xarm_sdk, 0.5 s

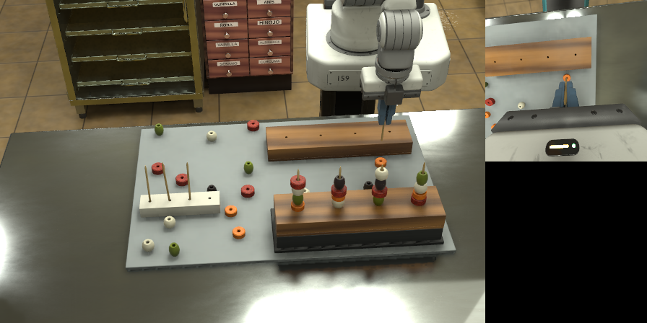R 472 23 1029, -13 -2 -99, -10 100 0, 3. Camera 1651 -162 1930, -75 -7 -65, -6 100 -4
arm.set_servo_cartesian([472.5, 22.7, 1028.7, -179.8, -7.8, -174.5])
arm.set_gripper_position(23)

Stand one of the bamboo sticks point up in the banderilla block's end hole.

arm.set_servo_cartesian([460.6, 51.7, 1027.1, -179.8, -7.8, -174.6])
arm.set_gripper_position(0)
